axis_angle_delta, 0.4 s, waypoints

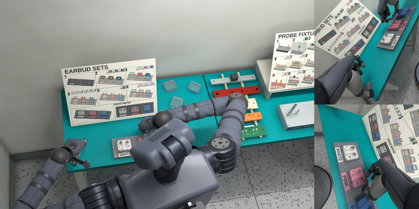R 390 -105 52, -21 -12 -97, 86 45 -24, 0, tips 18 35 106, 19 57 108, 7 44 69, -10 41 61, -21 40 55. L 400 215 77, 0 0 -100, -74 67 0, 32, tips 16 -14 108, 16 -79 109, 6 -43 74, -10 -40 66, -21 -39 60. Base. Camera -299 273 1659, 44 -26 -86, -39 -92 7

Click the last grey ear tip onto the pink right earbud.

right position: 0.0 -0.1 -0.8; rotation: 0.46 0.89 0.04 1.1; gripper: 0.0; thumb: 0.1 0.1 -0.1; index: 0.1 -0.1 0.0; middle: 0.0 0.0 0.1; ring: 0.0 0.0 0.0; little: 0.0 -0.1 0.2
left position: 0.0 0.0 0.0; rotation: -0.49 0.36 0.80 0.4; gripper: 3.2; thumb: 0.0 0.0 0.0; index: 0.0 0.0 0.0; middle: 0.0 0.0 0.0; ring: 0.0 0.0 0.0; little: 0.1 0.0 -0.1
base: 0.0 0.0 0.0
